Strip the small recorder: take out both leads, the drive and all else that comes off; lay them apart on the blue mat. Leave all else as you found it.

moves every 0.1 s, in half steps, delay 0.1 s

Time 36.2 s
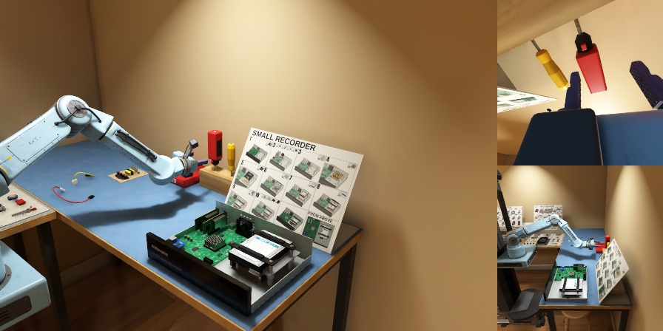C521 R465632598563511577424488564066e376574531

R513494490493498484500e506504500
R509496494496500487500e506504500
R507498496
R503498497500500497500
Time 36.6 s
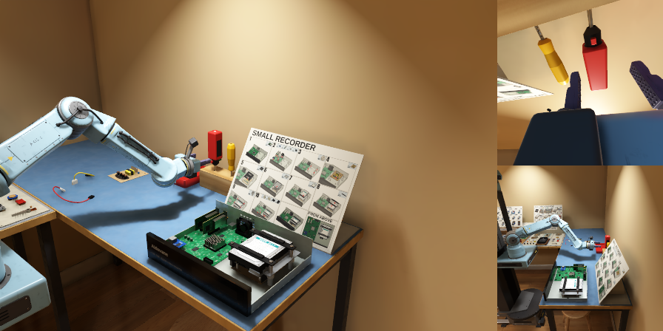C521 R467631596563507577422499563066e378576531

hold
hold
R501502504
R513502516
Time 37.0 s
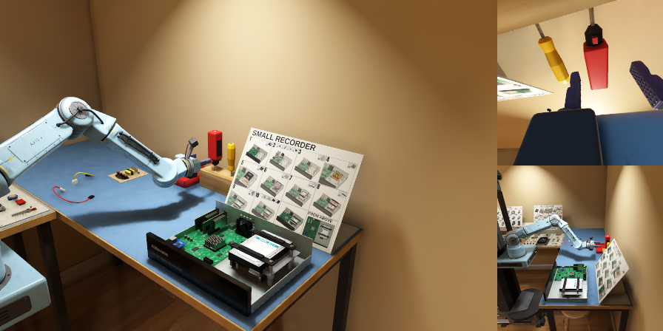C521 R468631596563507577422500563066e378576531

R528504529
R536504540
R536504546
R532502544
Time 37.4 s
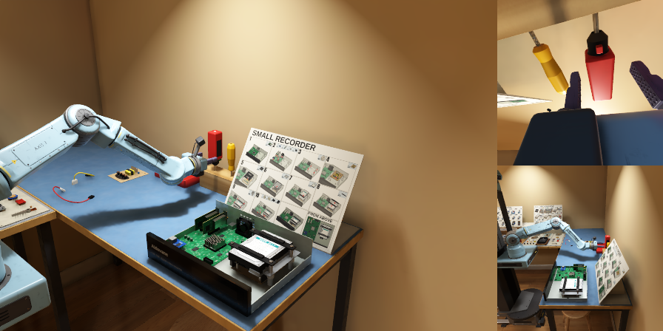C521 R475632604563507577423500563066e383583531

R525500540
R517498531
R508500523
R501500513
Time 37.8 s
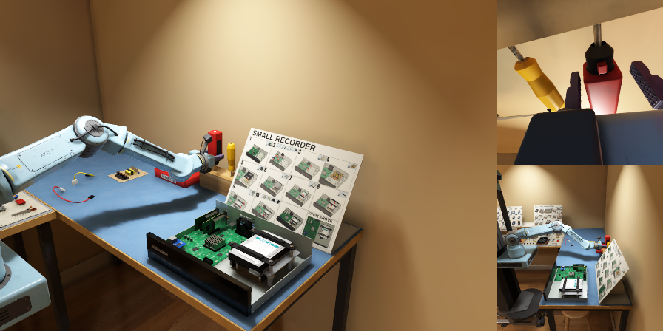C521 R479632611563507577422500563066e387589530

R498500507
hold
R499500501
R500500500499500499460
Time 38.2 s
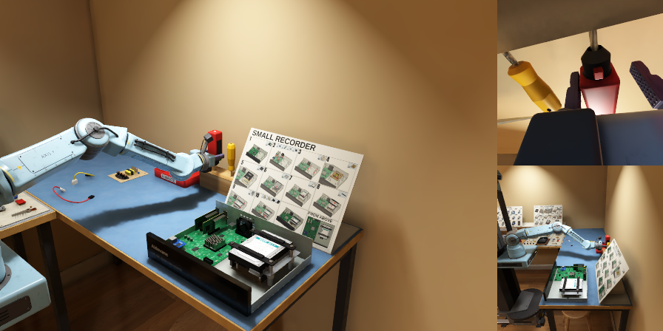C521 R479632612563507577422500563066e387591530

R500500500499500499460
R500500500500500500460
R500500500500500500460
R500500500500500500460
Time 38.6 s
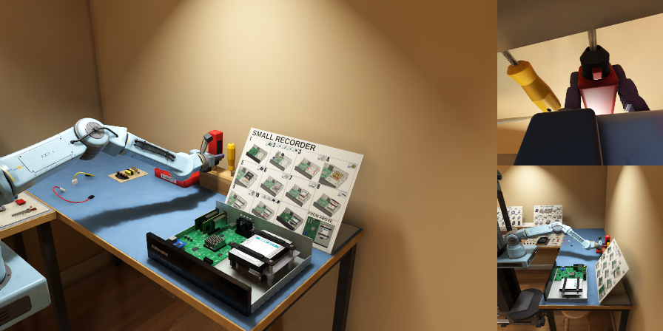C521 R478632612563507577422500563042e387591530

R500500500500500500490
R500500500500500500490
R500500500500500500490
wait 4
R500476500
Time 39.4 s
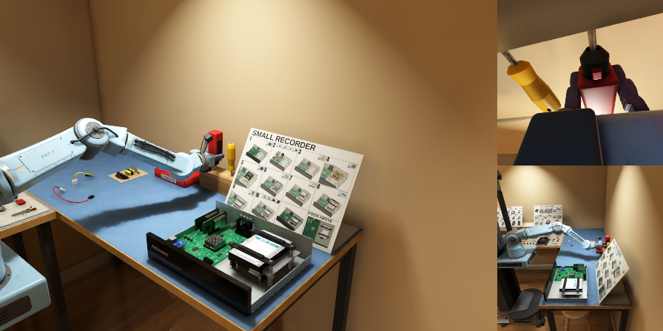C521 R478632612563507577422500563041e387591530

R500452500
R499430499
R499430499
R500430500
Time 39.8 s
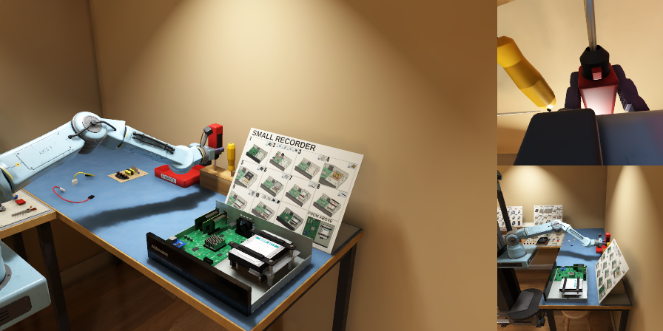C521 R478622612563507577422500563041e386582529

R500432500
R502434493e502448484
R503434480501502501500
R509446446501506501500
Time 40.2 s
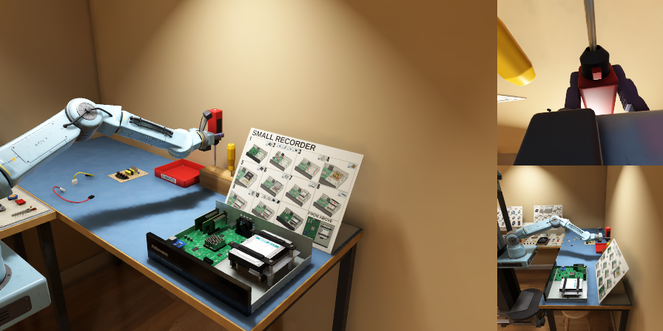C521 R479608611563507577423500563041e385571526

R514466417500510500500
R518482398500512500500
R520492391500512500500
R518500390500512500500
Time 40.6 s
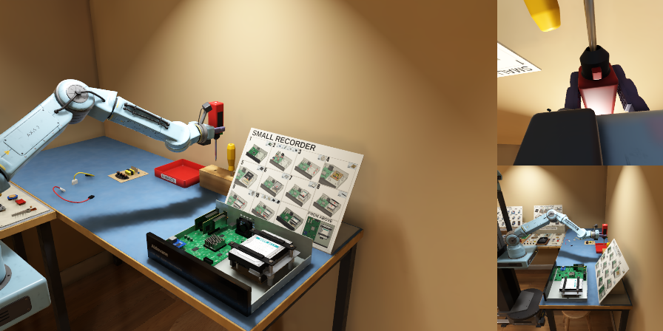C521 R481601596567507573426500568041e382561523

R520504391500514500500
R521504390500514500500e509464477
R521504390500514500500e514466475
R521504387500514500500
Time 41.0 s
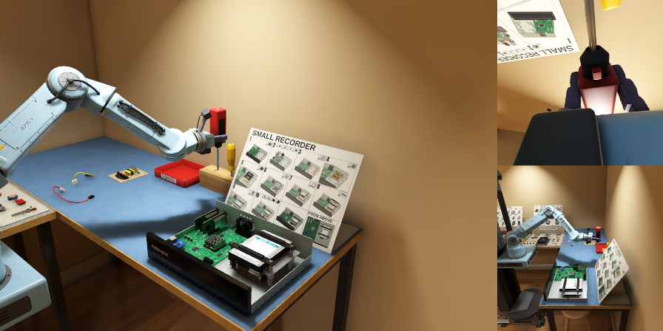C521 R485602572574507567433500574041e382552519

R520506391500512500500
R520506391500512500500
R521504390501514501500
R520504389500514500500
